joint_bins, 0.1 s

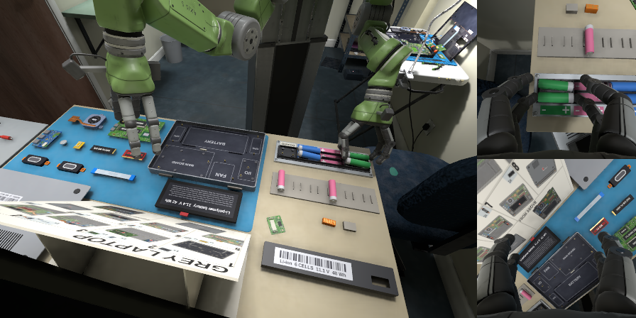R joints 52 -23 66 85 121 147 -130, 333 -517 1028, 17 -21 -96, -94 -34 -9, 126, tips 18 -74 147, 18 74 147, -18 74 147, -18 -74 147. L joints -28 -44 38 104 20 -78 115, 389 42 868, 48 -22 -85, -43 -90 -1, 73, tips 18 45 146, 18 -45 147, -18 -38 147, -18 38 147. Torso joints 779. Base. Camera 709 -392 1337, -63 15 -76, 23 97 1

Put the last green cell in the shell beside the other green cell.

128 128 128 128 128 128 128 255 128 128 128 128 128 128 128 128 128 128 128 128 128 128 128 128 128 128 128 149 128 128 128 128 128 128 128 128 128 128 128 128 128 128 128 128
